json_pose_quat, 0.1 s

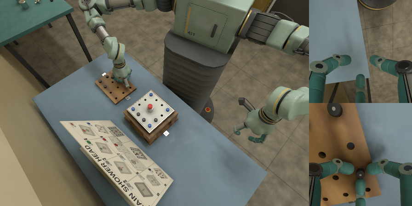R 349 -294 16, 0 0 -100, -46 89 0, 26, tips 0 -21 133, 18 10 132, -18 11 133. L 371 344 169, 0 0 -100, -100 -7 0, 39, tips 0 27 146, 24 -14 147, -24 -14 147. Base. Camera 744 160 818, -40 -26 -88, -52 85 -1
{"right": {"position": [0.349, -0.294, 0.016], "rotation": [0.002, -0.235, 0.972, 0.001], "gripper": 0.026, "thumb": [0.000, -0.021, 0.133], "index": [0.018, 0.010, 0.132], "middle": [-0.018, 0.011, 0.133]}, "left": {"position": [0.371, 0.344, 0.169], "rotation": [0.000, -0.733, 0.680, 0.000], "gripper": 0.039, "thumb": [0.000, 0.027, 0.146], "index": [0.024, -0.014, 0.147], "middle": [-0.024, -0.014, 0.147]}, "base": [0.000, 0.000, 0.000]}

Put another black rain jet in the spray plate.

{"right": {"position": [0.350, -0.294, 0.014], "rotation": [0.001, -0.235, 0.972, 0.002], "index": [0.017, 0.010, 0.132]}, "left": {"position": [0.370, 0.344, 0.169], "gripper": 0.040, "middle": [-0.024, -0.015, 0.147]}}
